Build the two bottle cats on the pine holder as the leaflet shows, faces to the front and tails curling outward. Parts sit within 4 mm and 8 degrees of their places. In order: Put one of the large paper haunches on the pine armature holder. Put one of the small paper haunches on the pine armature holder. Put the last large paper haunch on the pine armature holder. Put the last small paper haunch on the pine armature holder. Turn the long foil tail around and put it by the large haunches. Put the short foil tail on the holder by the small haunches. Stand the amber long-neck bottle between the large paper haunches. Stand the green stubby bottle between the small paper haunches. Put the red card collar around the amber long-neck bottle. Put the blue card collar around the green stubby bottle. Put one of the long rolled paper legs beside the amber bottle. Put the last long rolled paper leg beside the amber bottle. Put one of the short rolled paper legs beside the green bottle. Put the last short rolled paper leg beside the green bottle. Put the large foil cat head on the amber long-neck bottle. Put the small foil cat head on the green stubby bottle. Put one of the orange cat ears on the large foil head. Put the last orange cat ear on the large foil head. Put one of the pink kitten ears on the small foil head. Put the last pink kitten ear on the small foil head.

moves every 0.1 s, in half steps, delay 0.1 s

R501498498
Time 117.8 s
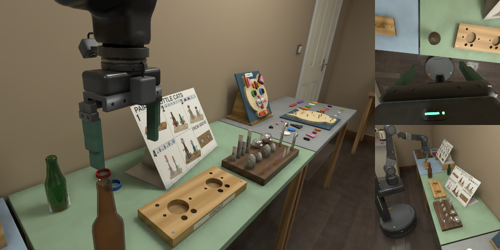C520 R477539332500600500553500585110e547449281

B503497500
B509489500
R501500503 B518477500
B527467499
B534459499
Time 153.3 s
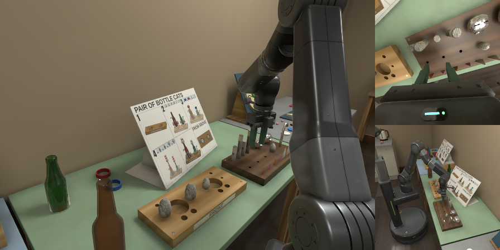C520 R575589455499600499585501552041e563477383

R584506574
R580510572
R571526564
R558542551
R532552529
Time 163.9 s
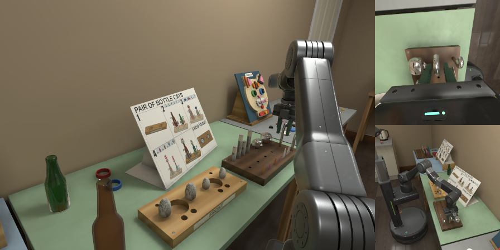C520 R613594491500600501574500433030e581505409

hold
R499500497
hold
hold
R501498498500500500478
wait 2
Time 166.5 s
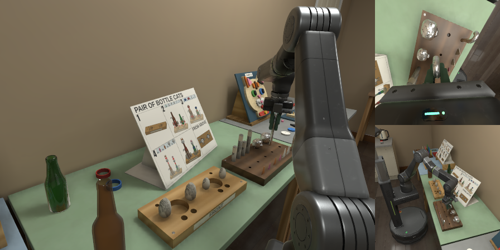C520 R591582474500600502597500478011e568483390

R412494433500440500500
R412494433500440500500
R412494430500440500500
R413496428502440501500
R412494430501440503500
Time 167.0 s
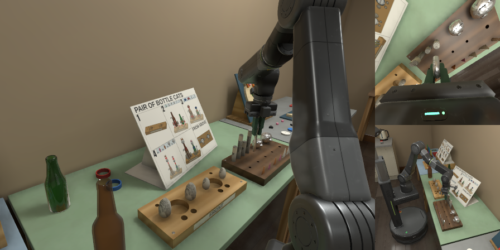C520 R565581453500600503592499538011e558472374

R412494430499442502500
R412496430500442500500
R412496430500440500500
R412494430501440503500
R412494430501440503500
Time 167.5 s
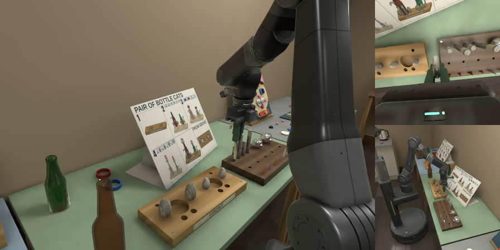C520 R544580437498600502563499578011e551466359

R414496429499442502500
R415496427499442502500
R414496426499440502500
R415498425499440502500
R417498424499442502500
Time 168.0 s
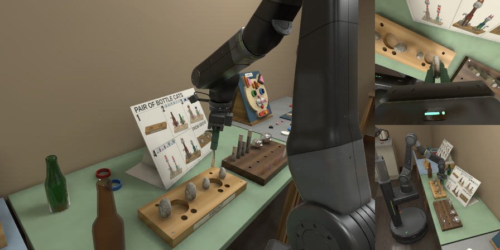C520 R521579418496600501512500599011e546463348

R417498424501442503500
R416498423501440503500
R416498423499440502500
R416498426496440502500
R416498426496440502500
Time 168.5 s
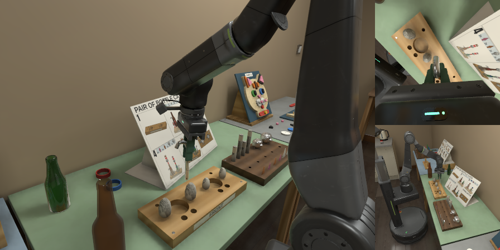C520 R499579397496600499458499591011e542462339

R424504433499448502500
R438514444499460502500
R459524463499476502500
R482530484499490502500
R495526497
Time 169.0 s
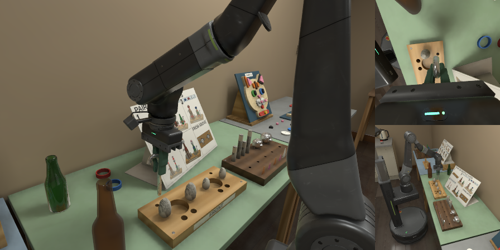C520 R483584383496600496428500569011e535463338

R500520500
R502512501
R503506499
hold
hold
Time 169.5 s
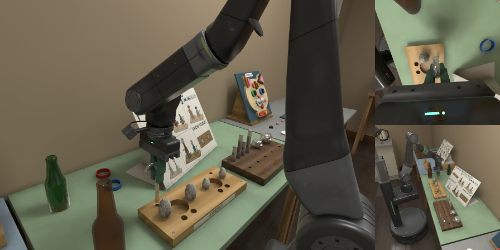C520 R483587383496600496428500569011e533464339

R500500500
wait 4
R503500499
hold
hold
hold
R502504501501500498500
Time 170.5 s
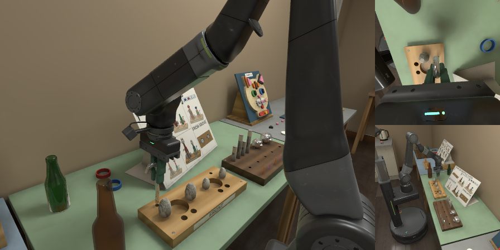C520 R483587383496600496428500569011e533464339

R503510499
R501514498
R501514498
R501518498
R503522499
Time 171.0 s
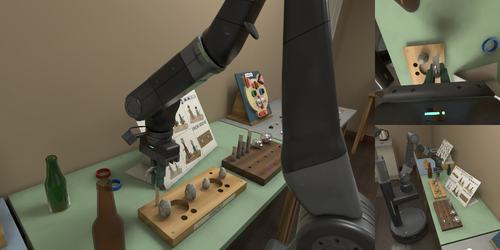C520 R483592383496600496428500569011e531465340

R503520499
R503512499
R500504500
hold
hold
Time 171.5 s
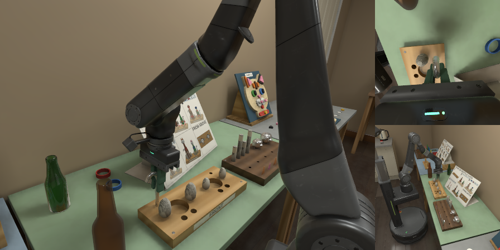C520 R483594383497600496428500569011e528466342

hold
R501498498500500500514
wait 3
R503500499
hold
R501494498
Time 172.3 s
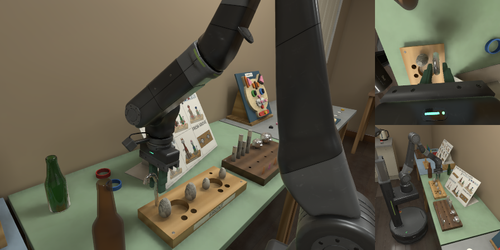C520 R483594383497600496428500569025e529466341

R500482500
R500468500
R503456499
R503442499
R501428498
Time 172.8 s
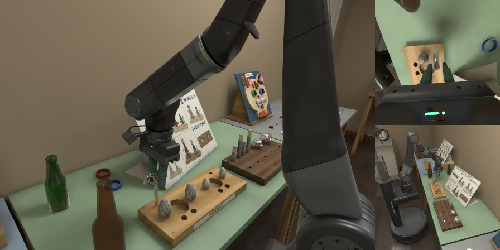C520 R483587383497600496428500569025e535464338

R514424508
R538430523
R561446542
R580468553
R589486561501500498500
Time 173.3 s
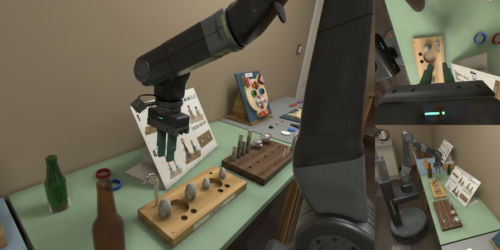C520 R494569391496600496428500569025e547460334

R593498563
R593506563501500498505
R595510563
R595510563
R593510563502500497500
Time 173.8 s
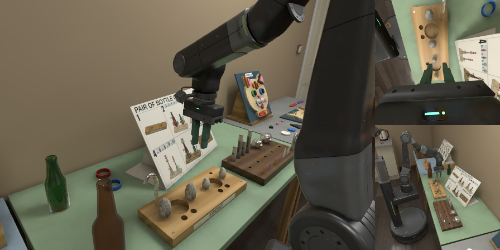C520 R516570406497600496428500569025e552460339

R593510563
R593510563
R594510564
R593512563503498499500
R593510563
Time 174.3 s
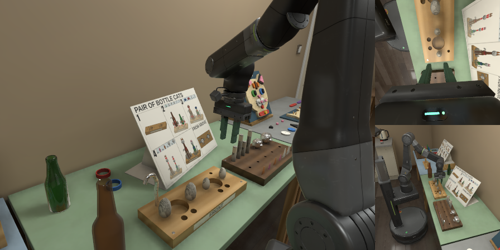C520 R543573425497600497428500569030e554463350

R593510563502500497500
R593510563
R593510563
R593508563
R591508562503500499500
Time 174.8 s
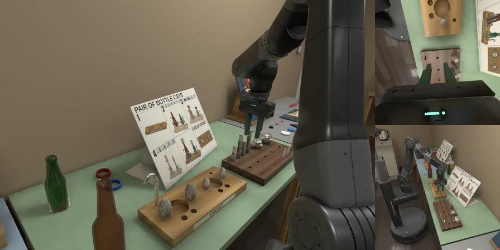C520 R566575441498600497428500569030e560468366

R591508562
R592508561
R592506561502500497500
R591504562
R591504562
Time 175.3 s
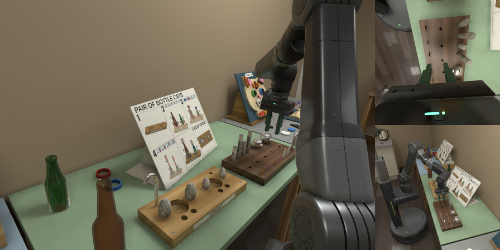C520 R592577460499600499427500569030e570477381

R592508561
R592510561
R591512562
R582524557503498499500
R570544547
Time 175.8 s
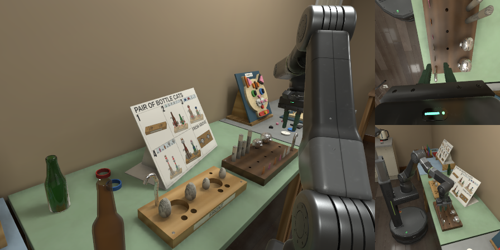C520 R617581477499600499427500568030e582491397

R547560531501500498500
R522568514
R503560502
R497548498
R497534498
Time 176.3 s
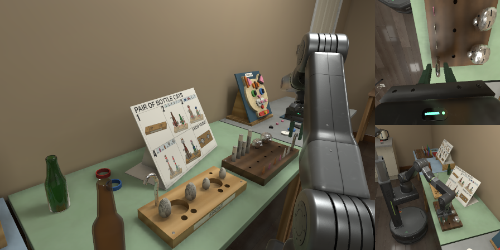C520 R623597481500600499427500568030e586501405

R498518499
R498508499
R499502497
hold
hold
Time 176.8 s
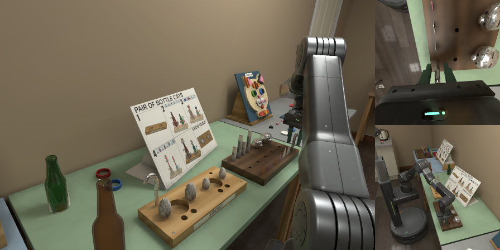C520 R623599481500600499427500568030e586502405

hold
hold
R497498498
hold
hold
hold
R499498497500500500478
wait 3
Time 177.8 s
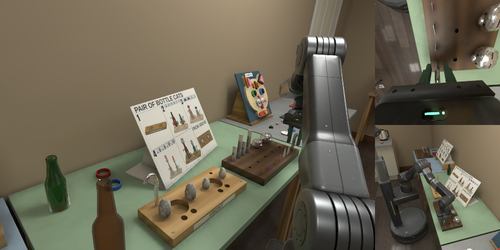C520 R623599481500600499427500568030e586502405

hold
hold
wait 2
R499494497500500500496
R499486497500500500504
R500474500
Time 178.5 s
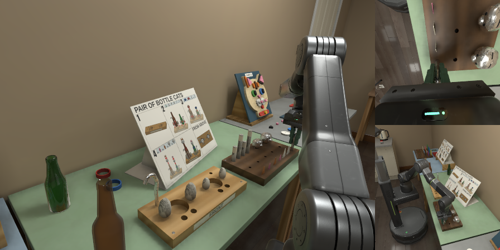C520 R623599481500600499427500568011e586501405

R500462500
R484452495
R458446488503500499500
R428454475
R411472462
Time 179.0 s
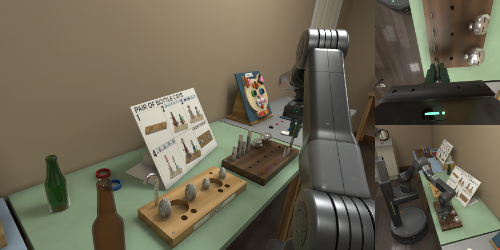C520 R617588480500600500427500568011e581493399

R403488452
R402494445
R402494442500500500500
R402494442
R403494443500500500500
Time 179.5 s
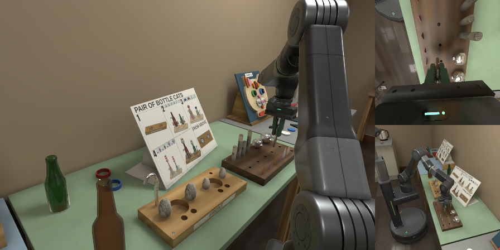C520 R588585465501600501427500569011e568480386

R403496443
R403496443500500500500
R403496443
R403496443500500500500
R403496443
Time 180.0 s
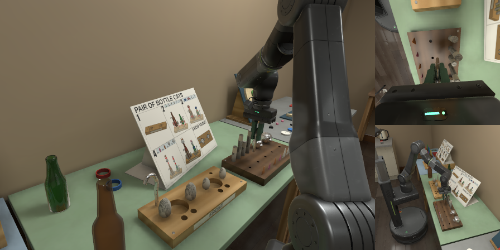C520 R565584451501600501427500569011e557472374

R403496443500500500500
R403496443
R403496443502502501500
R404498442
R411506446500500500500
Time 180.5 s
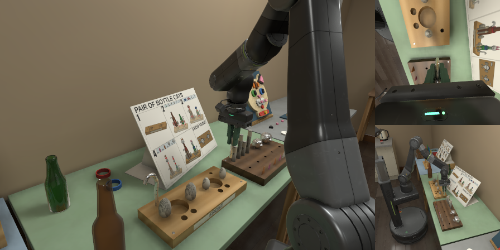C520 R539584436502600502428500569011e548467362

R425518454
R449526469
R476530485
R496526495
R501520498
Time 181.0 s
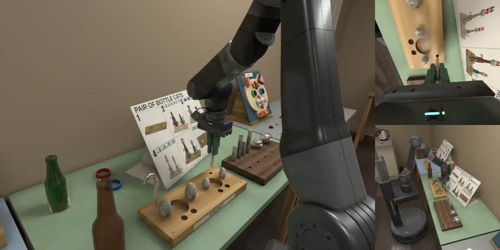C520 R525590428502600502428500569011e542468361

R501512498
hold
R501502498
R501500498
hold
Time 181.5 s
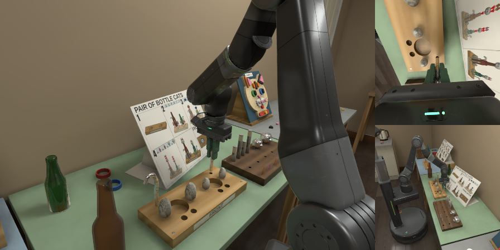C520 R526592428502600502428500569011e541469363

hold
R501504498
R501510498500498500500
R501514498
R501514498
R501518498
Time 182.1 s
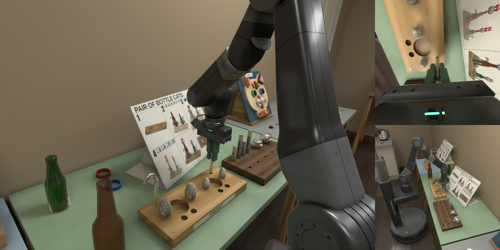C520 R526595428502600501427500568011e540470364

R499522497
R499518497
R501512498
R501504498
hold
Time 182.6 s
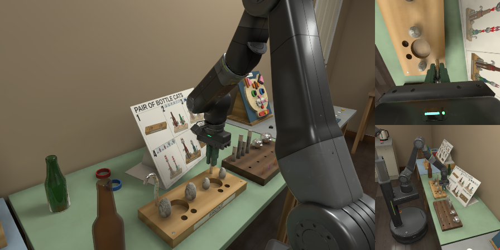C520 R526599428502600501427500568011e539472367

hold
R501498498500500500514
hold
hold
hold
hold
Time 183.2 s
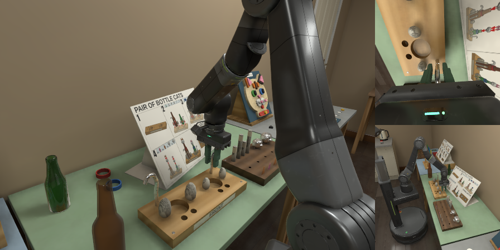C520 R526599428502600501427500568025e539472367

hold
R499494497
R499486497
R499474497
R501464498
R501452498
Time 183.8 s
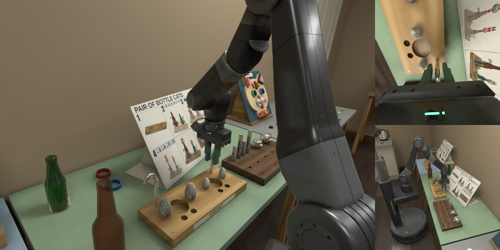C520 R526593428502600501427500568025e541470364

R500442500
R494440491
R485448475
R472452457500504500500
R461452441500506500500
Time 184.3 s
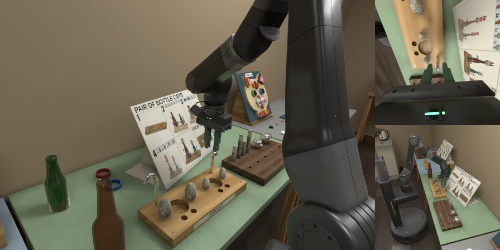C520 R521579422502600502428500570025e545465353

R450454428500508500500
R444458419500508500500
R442462415499506502530
R441462412499506502500
R439464411499508502500
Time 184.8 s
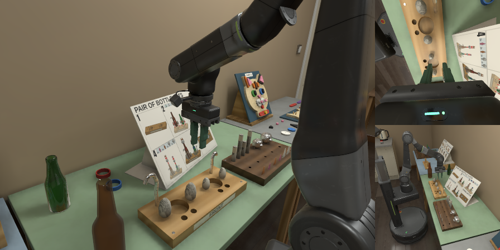C520 R506568400502600502433500574037e549460336

R439466411499508502500
R439466411497508501500
R438466413497508501500
R438466413499508502500
R440466414499506502500
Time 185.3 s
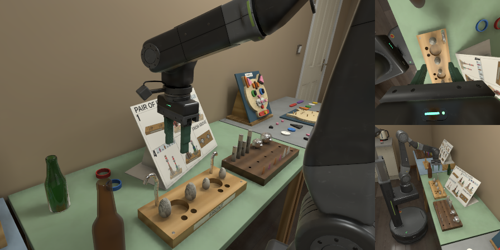C520 R492560379501600502438499579055e555459326

R440464414497506501500
R438464413497508501500
R436464412499508502500
R436466412499508502500
R438470413499508502500
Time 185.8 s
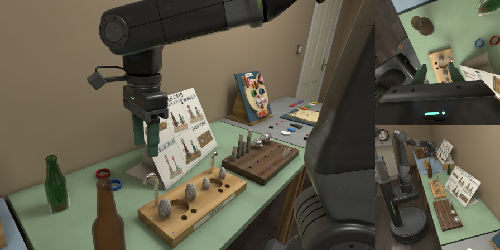C520 R474550353501600502444499583055e555459323

R441476417496506502500
R447486426497506501500
R456498441499506502500
R472514462
R487528483
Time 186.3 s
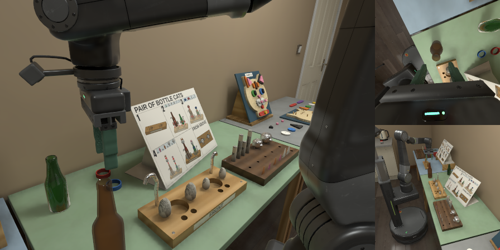C520 R464548338500600501448499585055e549459321

R498532496
R502524501
R502514501
hold
hold
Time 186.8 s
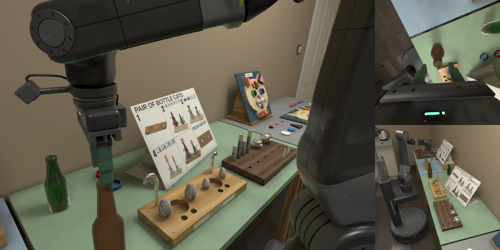C520 R463554337500600501448499585055e547460321

hold
hold
hold
R502500504
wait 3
R502510501
R502522504
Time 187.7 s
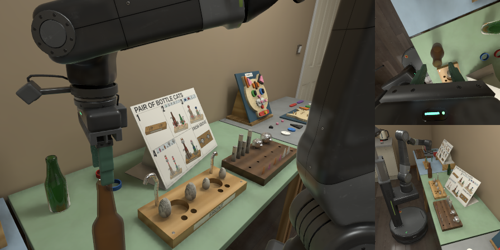C520 R463554338500600501448499585055e547460321

R501532503498500499500
R502534501
R502528501
R503516499
R503506499
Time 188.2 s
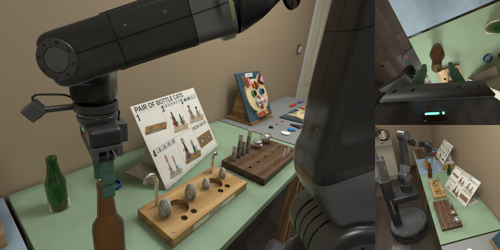C520 R463562338500600500448500585055e543460321

hold
R500500500
R500500500500500500460
R502500501500500500460
R502498501500500500460
R502498501500500500460
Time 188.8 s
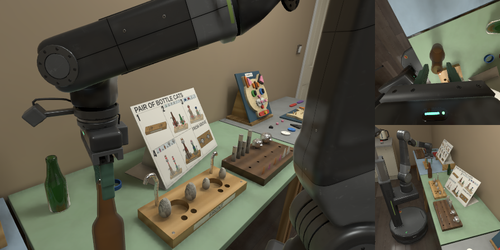C520 R463563338500600500448500585027e543460321

R500498500500500500473
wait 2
R503494499
R503488499
R502482501
R510472511499502502500
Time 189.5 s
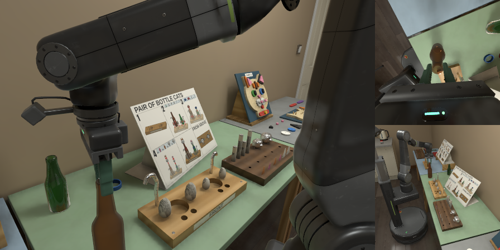C520 R463561338501600500448500585027e544460321

R526458527501504503500
R544448548502508501500
R558444563500512500500
R564444572500514500500
R566444573500514500500
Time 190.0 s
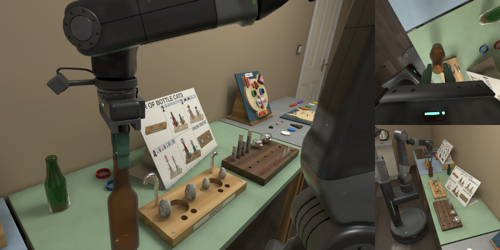C520 R473549349500600500454500589027e557458322

R565444575500514500500
R565448577500514500500
R566454580503514499500
R564458583503514499500
R554470577501514498500
